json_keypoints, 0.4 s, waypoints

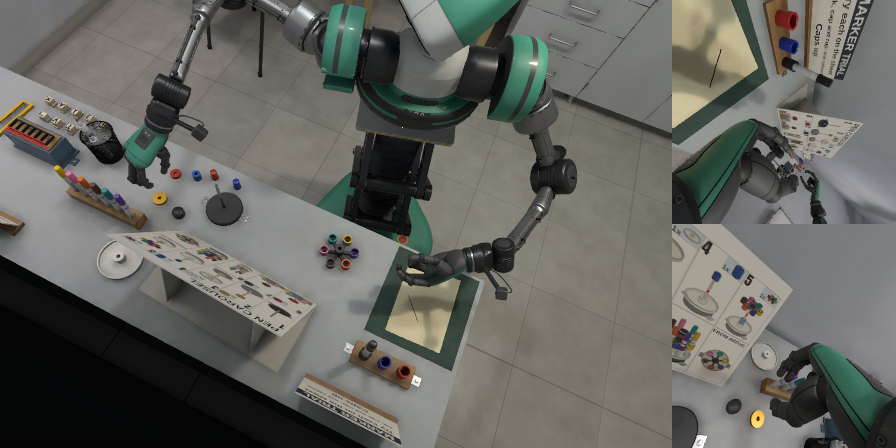R 379 -590 206, 2 -10 -100, 86 -50 6, 31, tips 15 24 124, 23 70 125, 6 70 125, -10 40 66, -22 39 60. L 486 29 199, 4 -93 36, -35 32 88, 32, tips 15 -23 124, 24 -70 126, 7 -70 125, -10 -40 66, -21 -39 59. Base. Camera 848 -139 1072, -44 -1 -90, -16 98 7
{"right": {"points": [376.8, -578.1, 325.4, 356.5, -576.9, 204.3, 401.0, -602.6, 207.6], "thumb": [14.7, 23.8, 124.1], "index": [23.5, 70.2, 125.4], "middle": [6.2, 70.3, 125.1], "ring": [-9.7, 40.4, 65.8], "little": [-21.6, 38.8, 59.7]}, "left": {"points": [482.0, 140.7, 156.2, 477.2, 37.1, 222.0, 495.3, 20.2, 176.1], "thumb": [15.2, -23.2, 124.4], "index": [24.2, -70.2, 125.8], "middle": [6.6, -70.3, 124.9], "ring": [-9.7, -40.1, 66.2], "little": [-21.4, -39.2, 59.2]}, "base": [0.0, 0.0, 0.000]}

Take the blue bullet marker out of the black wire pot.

{"right": {"points": [300.4, -725.3, 324.5, 280.2, -721.3, 203.7, 317.7, -755.0, 206.8], "thumb": [14.9, 24.2, 124.0], "middle": [6.1, 70.4, 125.1], "ring": [-9.8, 40.5, 65.2], "little": [-21.3, 38.8, 59.2]}, "left": {"points": [483.8, 128.9, 152.2, 477.4, 26.5, 219.6, 495.7, 8.9, 174.9], "thumb": [15.5, -23.8, 124.3], "middle": [6.6, -70.4, 124.9], "ring": [-9.7, -39.7, 65.7], "little": [-21.2, -39.3, 59.2]}, "base": [0.0, 0.1, 0.000]}
